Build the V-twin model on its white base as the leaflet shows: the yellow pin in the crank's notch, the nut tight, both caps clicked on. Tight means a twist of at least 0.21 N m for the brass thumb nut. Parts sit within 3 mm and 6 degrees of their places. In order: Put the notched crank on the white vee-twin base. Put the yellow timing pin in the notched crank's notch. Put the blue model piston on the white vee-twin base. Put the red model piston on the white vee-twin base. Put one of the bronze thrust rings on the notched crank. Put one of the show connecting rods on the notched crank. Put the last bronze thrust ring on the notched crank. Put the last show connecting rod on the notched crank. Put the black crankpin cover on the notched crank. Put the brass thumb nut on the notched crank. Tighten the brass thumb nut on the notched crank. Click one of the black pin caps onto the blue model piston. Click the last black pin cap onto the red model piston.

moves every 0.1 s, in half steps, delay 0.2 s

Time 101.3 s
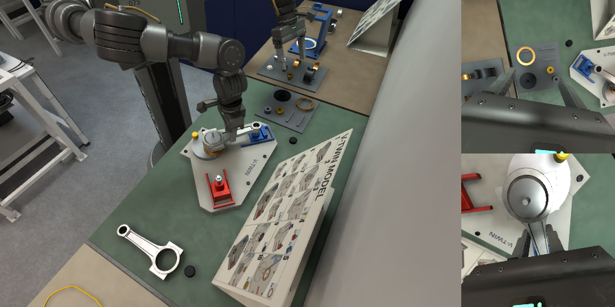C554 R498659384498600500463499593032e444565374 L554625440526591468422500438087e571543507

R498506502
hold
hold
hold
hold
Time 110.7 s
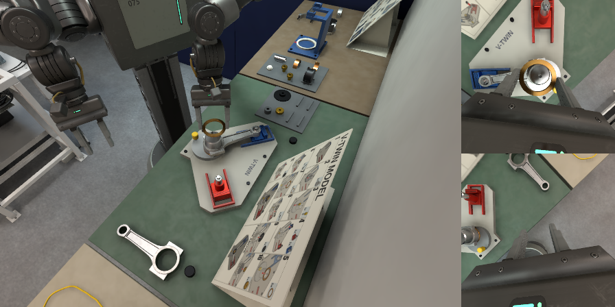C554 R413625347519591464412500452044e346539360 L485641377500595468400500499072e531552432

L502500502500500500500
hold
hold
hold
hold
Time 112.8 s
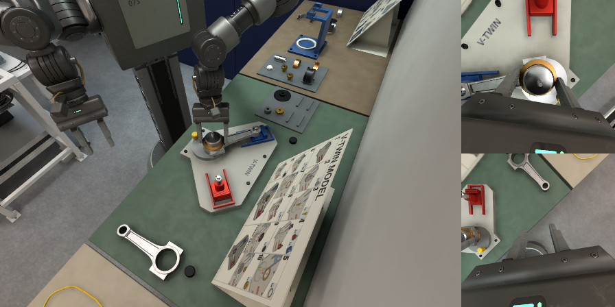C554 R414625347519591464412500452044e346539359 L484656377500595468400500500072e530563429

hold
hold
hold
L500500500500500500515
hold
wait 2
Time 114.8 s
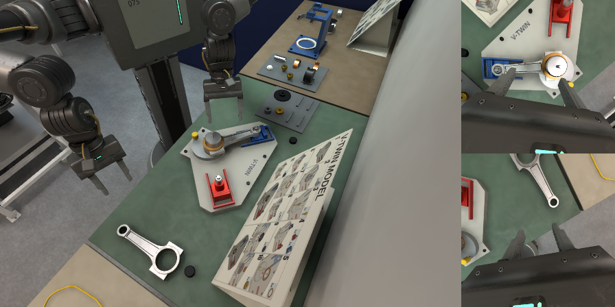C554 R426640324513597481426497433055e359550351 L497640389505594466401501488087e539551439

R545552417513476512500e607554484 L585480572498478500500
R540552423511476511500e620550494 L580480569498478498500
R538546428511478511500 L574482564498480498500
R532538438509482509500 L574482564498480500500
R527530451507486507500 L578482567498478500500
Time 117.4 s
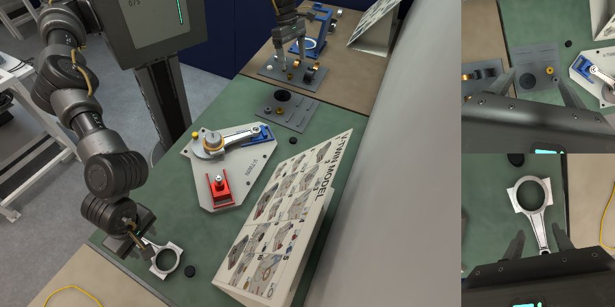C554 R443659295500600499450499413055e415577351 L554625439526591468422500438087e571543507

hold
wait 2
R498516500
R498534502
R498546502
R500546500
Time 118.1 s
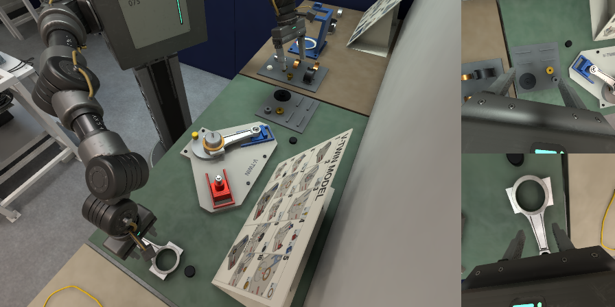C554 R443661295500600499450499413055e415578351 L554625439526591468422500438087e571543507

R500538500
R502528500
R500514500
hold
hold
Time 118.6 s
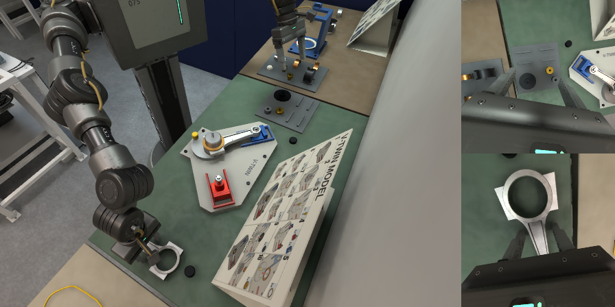C554 R443671295500600499450499413055e415585352 L554625439526591468422500438087e571543507

R500498500500500498460
R500498500500500500460
R500498500500500500460
R502500500500500500460
R500500500500500500468
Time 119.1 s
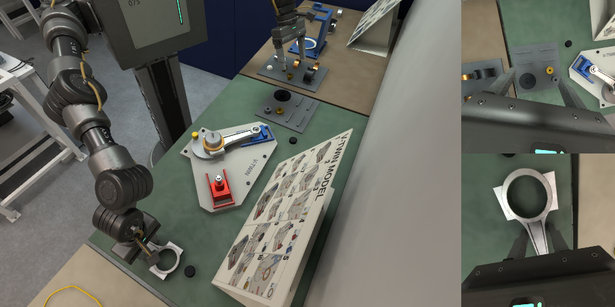C554 R443671295500600500450500413033e415586352 L554625439526591468422500438087e571543507

hold
L500500500
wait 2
R502476500
R504448503500496500500
R515424510500486500500
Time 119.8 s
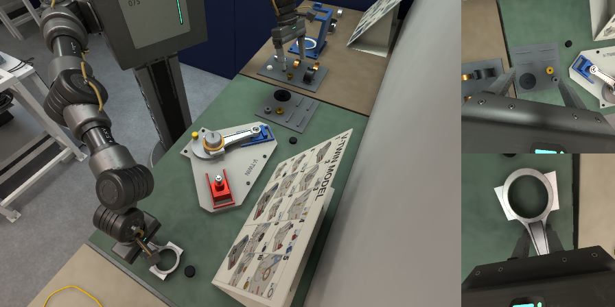C554 R443671295500600500450500413032e415586352 L554625439526591468422500438087e571543507

R525414522500476500500
R535428529500470500500
R540448530500466498500e509464507
R542468530500462498500e515480510
R541476528500462500500e515476510
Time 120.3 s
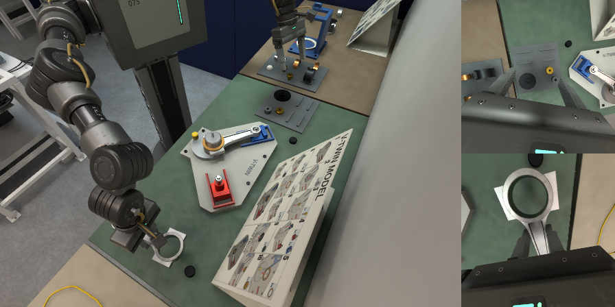C554 R448655298499600500464500407032e415572352 L554625439526591468422500438087e571543507

R540482532500464500500
R540482532500464498500
R540484534500462498500e517490510
R540486532500462500500
R538486531500464500500
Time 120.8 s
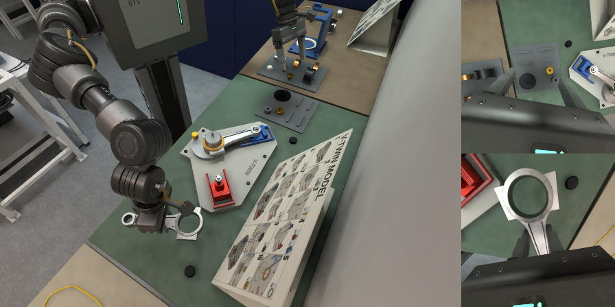C554 R459650306500600500498500400032e418566355 L554625439526591468422500438087e571543507

R536486533500464500500
R533484537500462498500
R533484539500462498500
R531484538500464498500e511490508
R529486538500464500500e511494508
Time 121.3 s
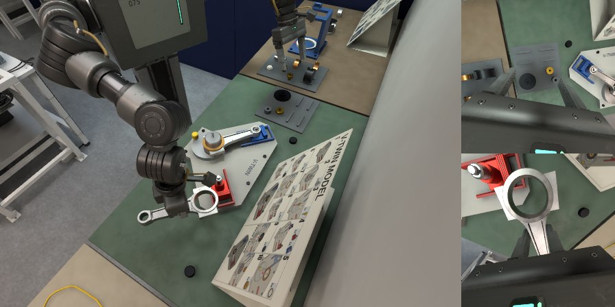C554 R468647315500600500533500405032e423563358 L554625439526591468422500438087e571543507

R527488538500462500500e509484509
R525486540500462500500
R523484543500462500500
R521484543500464498500
R519484543502464498500
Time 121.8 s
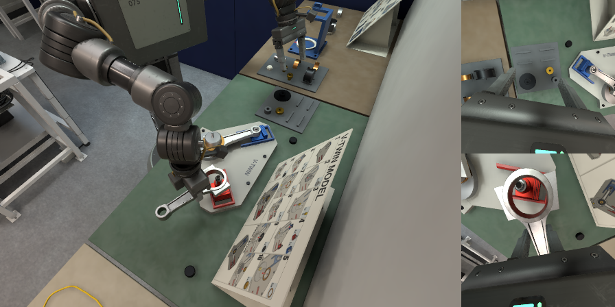C554 R476645325500600500563500422032e425559360 L554626439526591468422500438087e571543507

R516486545502462500500
R516486547500462500500
R514486548500464500500
R512484548500464498500
R512484550502462500500
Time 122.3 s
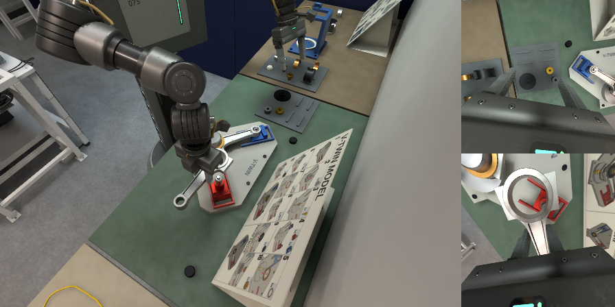C554 R481642337500600500586500449032e426553363 L554625439526591468422500438087e571543507

R510486550502462500500
R512486550500462500500
R510486550500464500500
R510486550502464500500
R510488548502464500500
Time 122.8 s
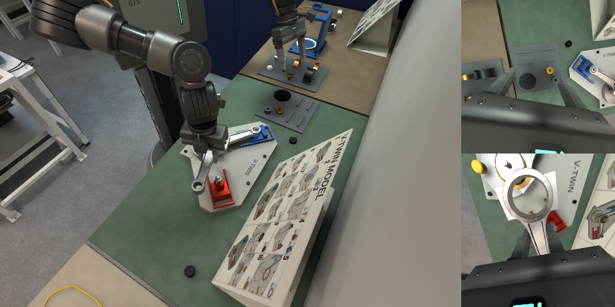C554 R484639349500600499598500481032e426547365 L554625439526591468422500438087e571543507

R510494546500464500500
R507508535500474500500
R503522523502484500500
R501518510502492500500
hold
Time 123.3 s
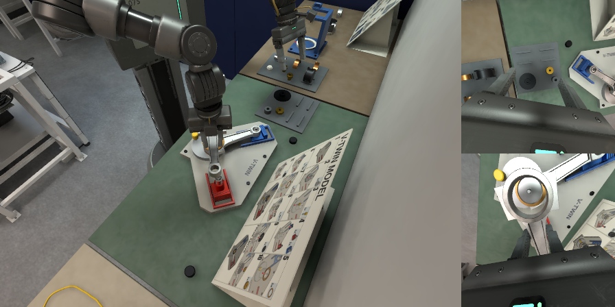C554 R486639361500600499599500512032e428543369 L554625439526591468422500438087e571543507

hold
hold
hold
hold
hold
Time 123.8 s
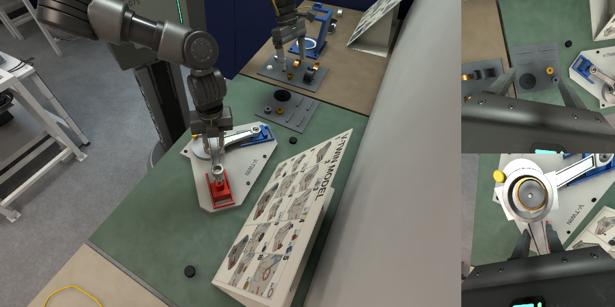C554 R486642362500600500599500516032e429545369 L554625439526591468422500438087e571543507

hold
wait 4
R499508504502500500500
R497522506504500499500
R497532504504500499500
R498532502
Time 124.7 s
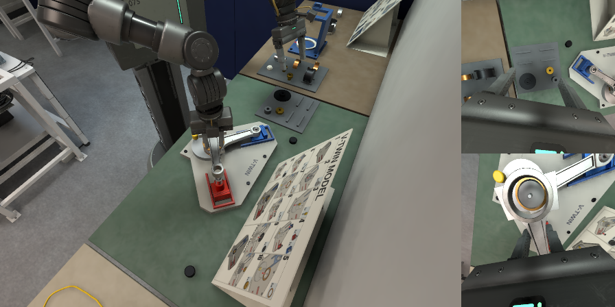C554 R487643363500600501599500516032e429547368 L554625439526591468422500438087e571543507

R500526502
R500520502
R500516502
R498516502
R498516502
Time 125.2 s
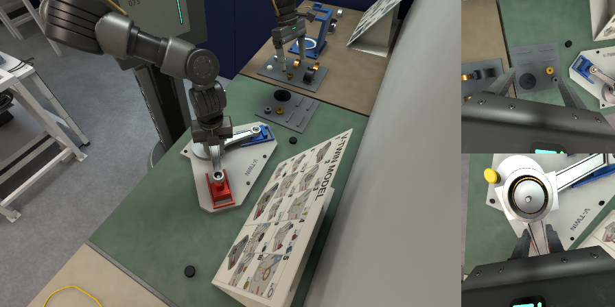C554 R486651363500600502599499515032e430552366 L554625439526591468422500438087e571543507

R500514502
R500508502
hold
hold
hold
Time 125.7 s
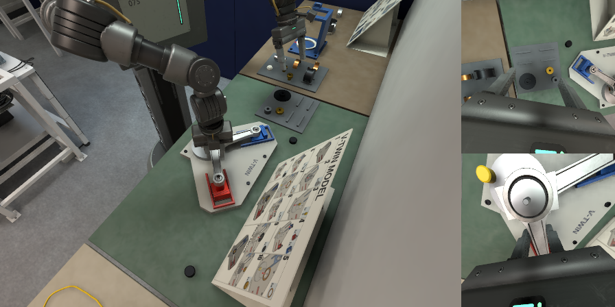C554 R486655363500600502599499515032e431554366 L554625439526591468422500438087e571543507

hold
hold
hold
R498502502500500500514
R498502502500500500512
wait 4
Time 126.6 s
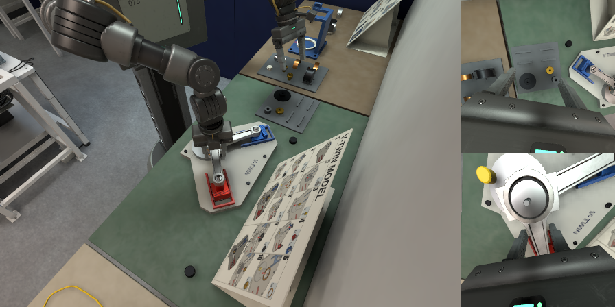C554 R486655363500600502599500516044e431555366 L554625439526591468422500438087e571543507

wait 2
R498472500500502500500 L499522508502500502463
R496448499500506500500 L498550514505500505500
R486446496503518496500 L497578524507502505500
R474458497503530494500 L496594528507502505500
R467474494503536494500 L496600528509500507500e519562490
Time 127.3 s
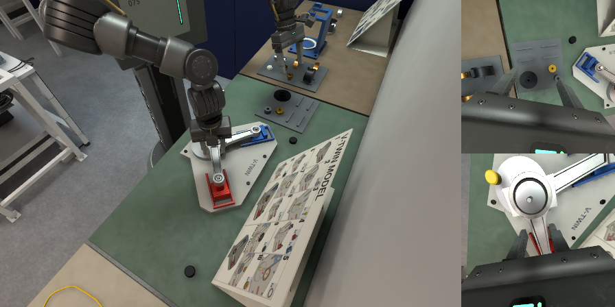C554 R486649363501600502599499512044e430551366 L554632441524592470422500438073e573546506

R465484493503538492500 L496598528509500507500e515558492
R467490494503538492500 L497580524507500505500
R466490496503538492500 L496556518503500504500
R466490496503538492500 L496530512502500502500
R465490493503538492500 L499510506
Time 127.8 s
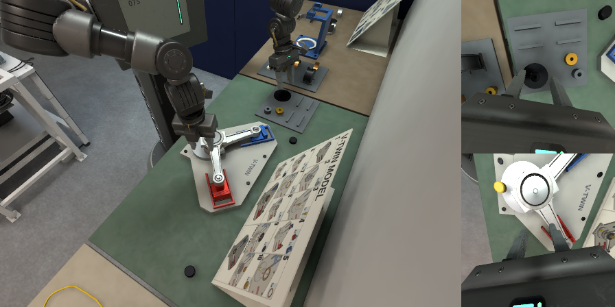C554 R477643361508600503597493479044e416548359 L553656448519596477421500438050e577561503

R465490493503538494500
R465490493503538494500
R467490494503538492500
R469488494501536492500 L500500500
R467490494503536492500
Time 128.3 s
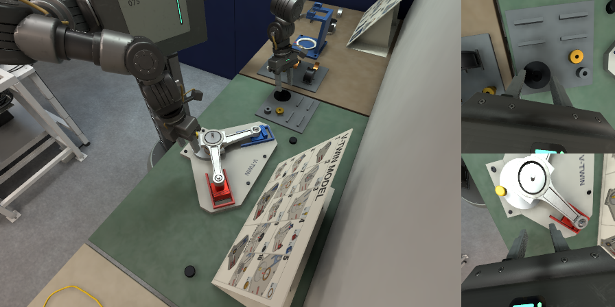C554 R468641360516599501583488446044e402548353 L553659449518596477421500438050e578564504

R465490493503538492500
R465490491503538492500e452494496
R467490492503538494500
R467490494503538494500
R467490494503538492500
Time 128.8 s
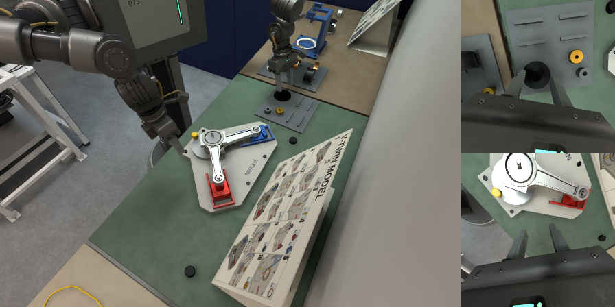C554 R459638357522597497559484421044e388548351 L553659449518596477421500438050e578564504

R465490493503538492500
R463490491501538492500
R465490491501536494500
R465490493503536494500
R467488494503538492500
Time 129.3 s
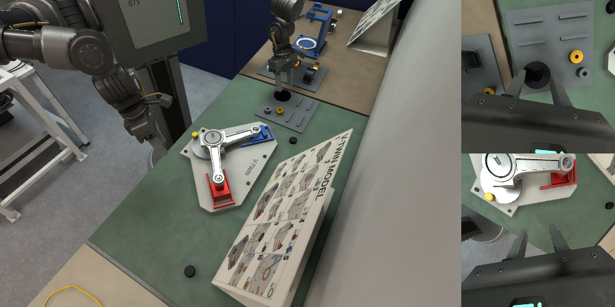C554 R450635355527596490527483405044e376548350 L553659449518596477421500438050e578564504

R465490491503538492500
R463490491503538492500e465492507
R463490491503538494500
R465490493503538494500
R465490493503538494500
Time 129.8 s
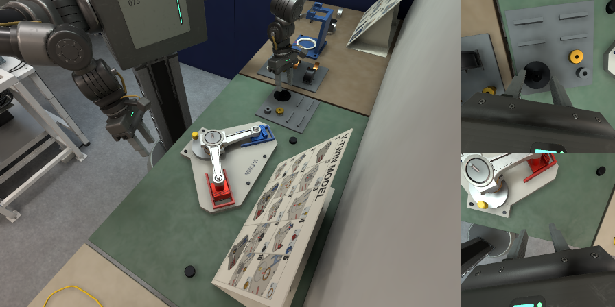C554 R441632353529594483491485402044e366547351 L553659449518596477421500438050e578564504

R465490491501538492500
R465490491501538492500
R463490493503538492500
R463488493503538492500
R463490493503538494500
